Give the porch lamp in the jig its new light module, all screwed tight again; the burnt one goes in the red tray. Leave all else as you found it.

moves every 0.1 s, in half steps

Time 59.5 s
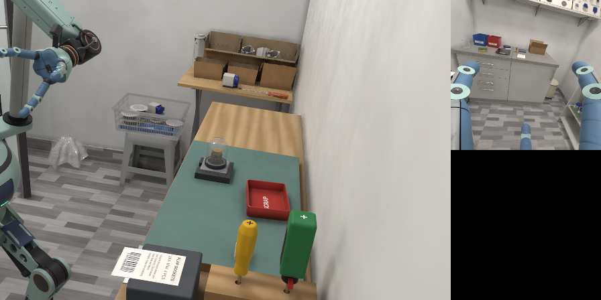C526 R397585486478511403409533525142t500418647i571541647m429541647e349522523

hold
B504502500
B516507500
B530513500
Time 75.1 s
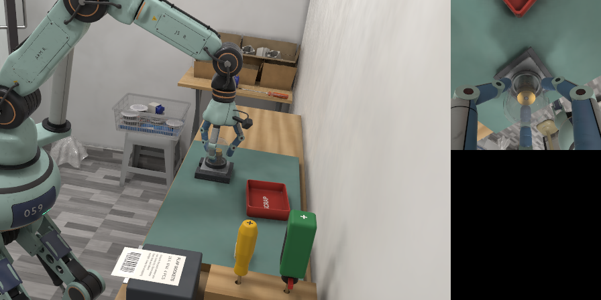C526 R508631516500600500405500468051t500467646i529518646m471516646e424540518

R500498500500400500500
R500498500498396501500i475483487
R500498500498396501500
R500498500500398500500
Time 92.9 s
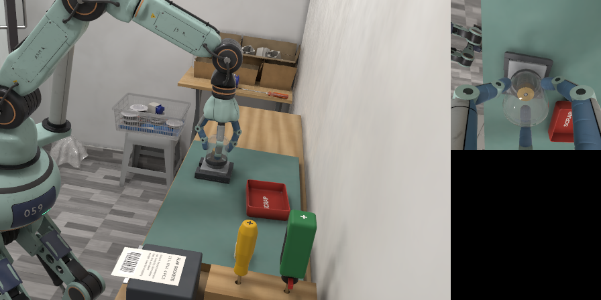C526 R508628516501600500589500455051t500467646i529517646m471516646e424539518

hold
R500498500
hold
Ri475484488m526487489
R500492500
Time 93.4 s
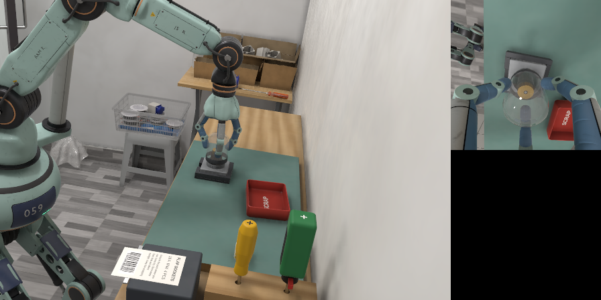C526 R508627516500600500589500455051t500467646i529517646m471516646e423539518

R500480500
R500466500
R497452500
R498446494500508500500
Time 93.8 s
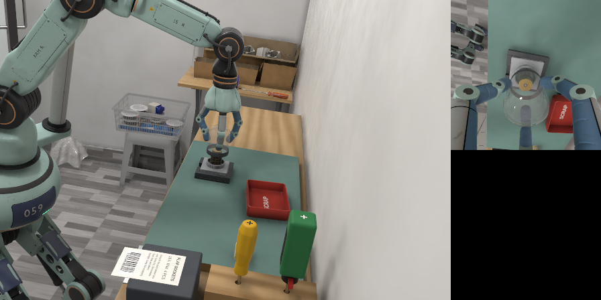C526 R508620516501600500589499455051t500467646i530516646m471517646e422538518

R496448483500522500500
R495464468501530502500t500519493i474487488
R494490454501534502500
R493512447500534500500
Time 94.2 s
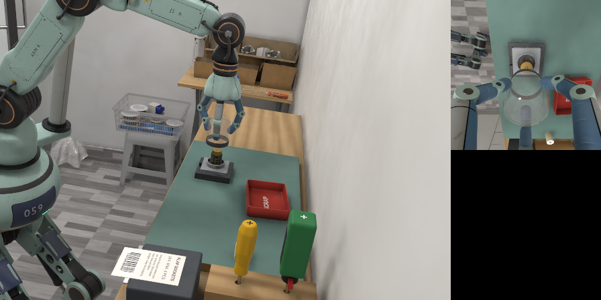C526 R507613509500600500578500438051t500467646i530516646m471517646e420537517

R492524445498534501500
R490530446498532501500
R493534449499532498500
R493536449499534498500i473488488
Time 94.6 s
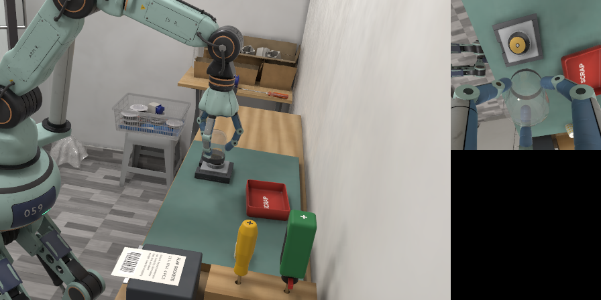C526 R505619497500600500560500420051t500467646i530516646m471517646e420538513

R493540449500534500500
R493544457500532500500
R497552467500532500500
R497542480500526500500
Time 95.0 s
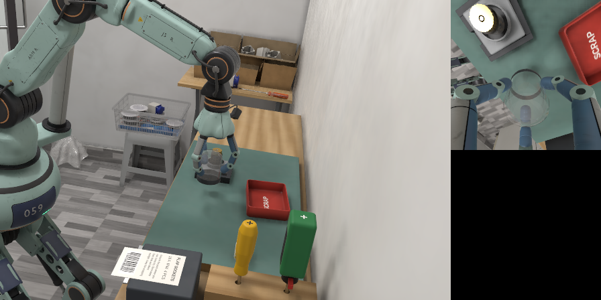C526 R503629488500600500538500408051t500467646i530516646m471516646e423540509

R498520491
hold
R500498500499500498500
hold
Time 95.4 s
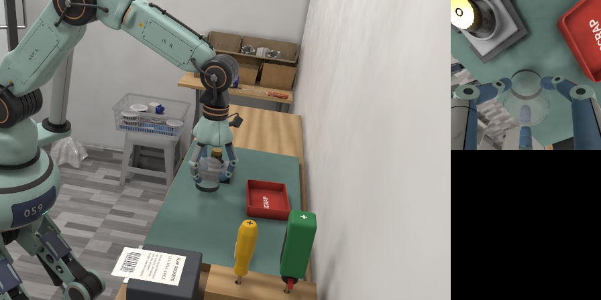C526 R503632487500600500533500406051t500467646i530516646m471516646e423540509

hold
R500514500
R500526500
R500526500
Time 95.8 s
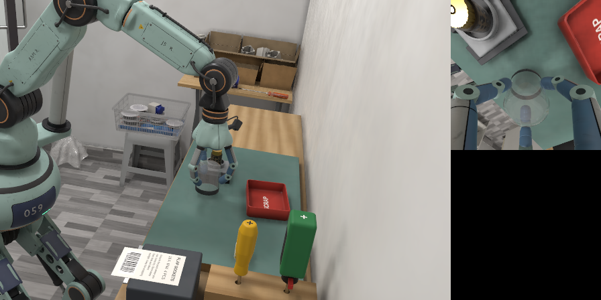C526 R503634487500600500533500406051t500467646i530516646m471516646e424541508

R500520500
R500516500
R500510500
Ri473489488m526487488
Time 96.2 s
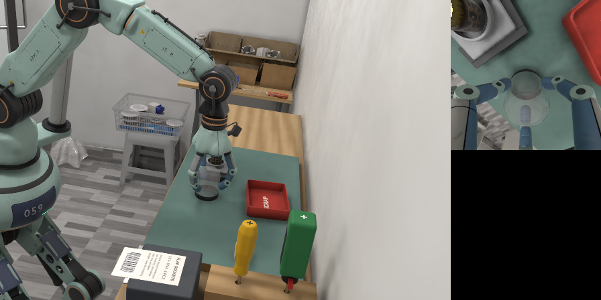C526 R503638487500600500533500406051t500468646i530516646m471517646e425542508

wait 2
Rt500510497i486494495m514493495
Rt500499500i500499500m501500500
R500498500t500498500i502501500m498501500
R500492500500502500500t500496500i503502500m497502500
R500468500500512500500t500492500i506504500m494504500
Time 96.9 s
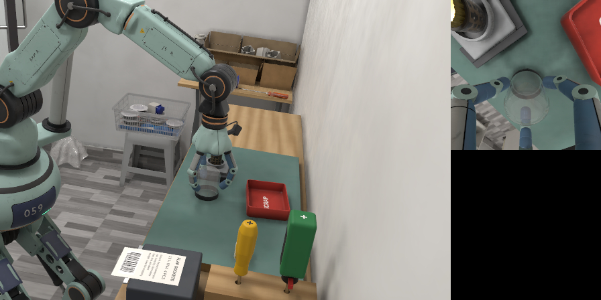C526 R503636487500600500531500405058t500464646i533519646m467519646e424542508

R500440503498524501500m494504500
R500422513498530501500t500495501m496502500
R504420527500528500500
R509440552500524500500
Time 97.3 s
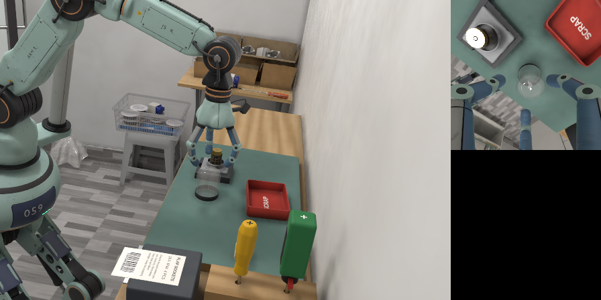C526 R504620491500600499511499401069t500457647i537521646m463521646e421538510

R513468577500518500500
R513498590502514499500
R513518590503514500500
R512530575503518500500
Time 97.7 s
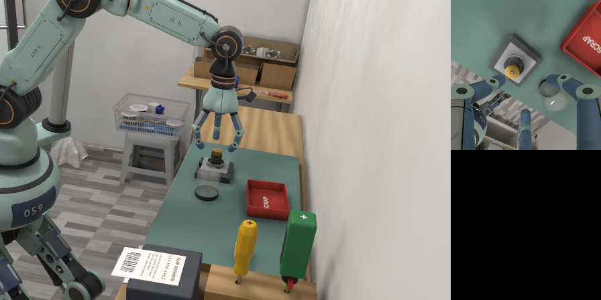C526 R507621510500600499499499400070t500457647i537521646m463521646e421537516

R511536558502520499500
R506532533502512499500
R502526512
R500520500
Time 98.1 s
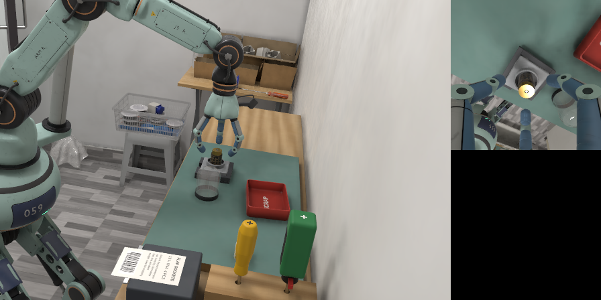C526 R508627516500600500492500400070t500457647i537521646m463521646e423539518

R499514498
hold
hold
hold
Rt500512500i490494500m510495500
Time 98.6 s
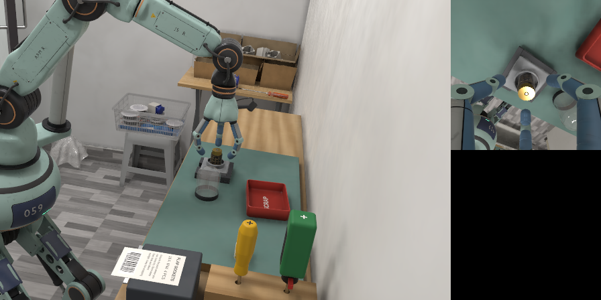C526 R507628516500600500492500400070t500457647i537521646m463521646e424539518

hold
Rt500513500i490494500m510494500
Rt500513500i490494500m510494500
Rt500513500i490494500m510494500
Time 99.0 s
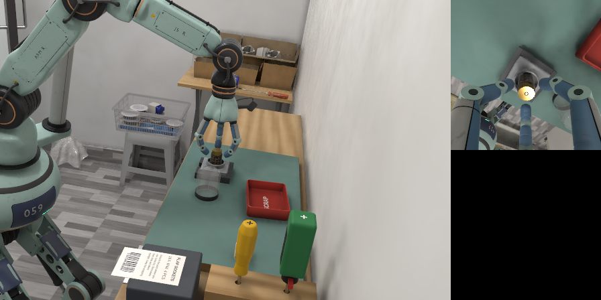C526 R507628516500600500492500400041t500474647i525514647m474515646e424539518

Rt500512500i490494500m510494500
Rt500506500i490494500m510494500
Rt500500499i495498500m504498500
Rt500504498i497498498m502499499
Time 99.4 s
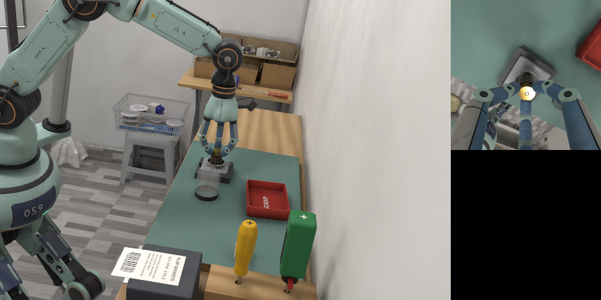C526 R508628516500600500492500400023t500481647i517510648m483510647e424539518

Rt500510496i491495495m508496495
Rt500515494i485492491m514492492
Rt500515493i483490490m516491491
R502500499500476500500
R502500499498432501500
